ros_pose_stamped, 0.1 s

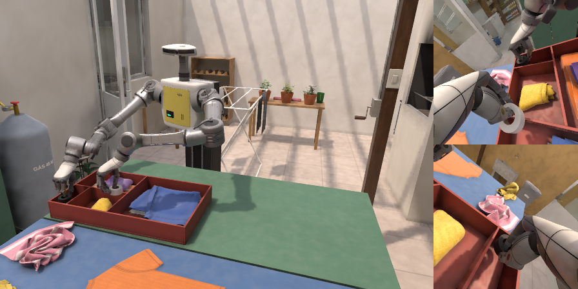R 807 -18 890, 3 2 -100, 92 39 3, 0, tips 17 40 134, 17 61 135, 7 48 68, -11 47 60. L 719 196 963, -4 3 -100, -86 51 5, 5, tips 17 -39 135, 25 -60 136, 7 -62 135, -11 -56 131. Base. Camera 1356 1266 1595, -74 -58 -34, -62 78 2
right_pose: {position: {x: 0.8066, y: -0.0175, z: 0.8902}, orientation: {x: 0.550, y: 0.835, z: 0.014, w: 0.008}}
right_gripper: {position: 0.0000}
right_thumb: {thumb_x: 0.0168, thumb_y: 0.0398, thumb_z: 0.1337}
right_index: {index_x: 0.0173, index_y: 0.0610, index_z: 0.1350}
right_middle: {middle_x: 0.0072, middle_y: 0.0484, middle_z: 0.0681}
right_ring: {ring_x: -0.0107, ring_y: 0.0468, ring_z: 0.0603}
left_pose: {position: {x: 0.7189, y: 0.1959, z: 0.9632}, orientation: {x: 0.497, y: -0.867, z: -0.023, w: 0.012}}
left_gripper: {position: 0.0055}
left_thumb: {thumb_x: 0.0166, thumb_y: -0.0391, thumb_z: 0.1346}
left_index: {index_x: 0.0249, index_y: -0.0598, index_z: 0.1358}
left_middle: {middle_x: 0.0069, middle_y: -0.0617, middle_z: 0.1352}
left_ring: {ring_x: -0.0113, ring_y: -0.0560, ring_z: 0.1314}
base: {forward: 0.0000, left: 0.0000, turn_left: 0.000}

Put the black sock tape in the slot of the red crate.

right_pose: {position: {x: 0.8072, y: -0.0169, z: 0.8830}, orientation: {x: 0.553, y: 0.833, z: 0.017, w: 0.010}}
right_gripper: {position: 0.0004}
right_thumb: {thumb_x: 0.0168, thumb_y: 0.0519, thumb_z: 0.1294}
right_index: {index_x: 0.0191, index_y: 0.0489, index_z: 0.1306}
right_middle: {middle_x: 0.0072, middle_y: 0.0483, middle_z: 0.0679}
right_ring: {ring_x: -0.0107, ring_y: 0.0469, ring_z: 0.0603}
left_pose: {position: {x: 0.7188, y: 0.1959, z: 0.9635}, orientation: {x: 0.497, y: -0.867, z: -0.023, w: 0.012}}
left_gripper: {position: 0.0000}
left_thumb: {thumb_x: 0.0186, thumb_y: -0.0530, thumb_z: 0.1304}
left_index: {index_x: 0.0231, index_y: -0.0501, index_z: 0.1320}
left_middle: {middle_x: 0.0066, middle_y: -0.0572, middle_z: 0.1335}
left_ring: {ring_x: -0.0113, ring_y: -0.0559, ring_z: 0.1314}
base: {forward: 0.0000, left: -0.0001, turn_left: 0.000}
